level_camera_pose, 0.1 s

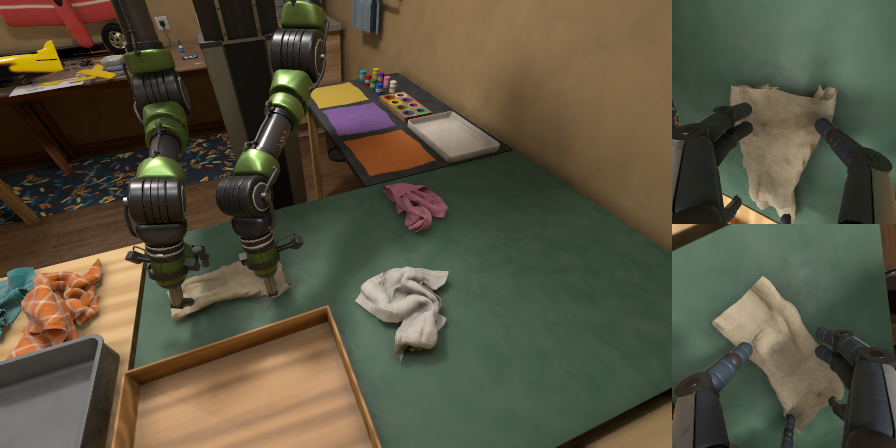R -332 543 390, -10 94 32, 7 -32 95, 70, tips 0 -44 146, 12 42 147, -12 42 147. L -177 568 426, -12 94 32, 30 34 -89, 69, tips 0 44 146, 12 -43 146, -12 -42 146. Base. Camera 600, -3 70 72, 100 4 0
R417636347490594532507468595070t500500500i500500500m500500500 L456642356488594532530534411069t500500500i500500500m500500500 B500500500

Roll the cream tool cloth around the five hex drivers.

R418635347490594533507468594070 L456642355488594532530534411074t500505499
